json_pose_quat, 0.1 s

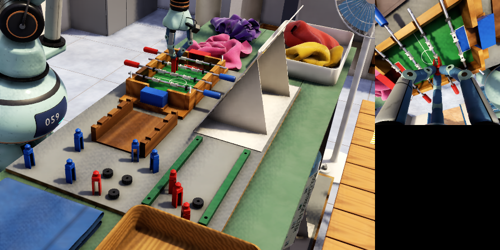R 300 314 147, -4 1 -100, -84 -54 2, 8, tips 0 -12 147, 11 6 146, -11 6 147. Base. Camera 885 -962 726, -32 79 -52, 91 41 6
{"arm": {"position": [0.300, 0.314, 0.147], "rotation": [0.003, 0.877, -0.480, -0.019], "gripper": 0.008, "thumb": [0.000, -0.012, 0.147], "index": [0.011, 0.006, 0.146], "middle": [-0.011, 0.006, 0.147]}, "base": [0.000, 0.000, 0.000]}

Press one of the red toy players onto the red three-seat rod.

{"arm": {"position": [0.301, 0.315, 0.146], "rotation": [0.002, 0.877, -0.481, -0.020], "gripper": 0.000, "thumb": [0.000, -0.002, 0.142], "index": [0.000, -0.001, 0.140], "middle": [0.003, -0.001, 0.139]}}
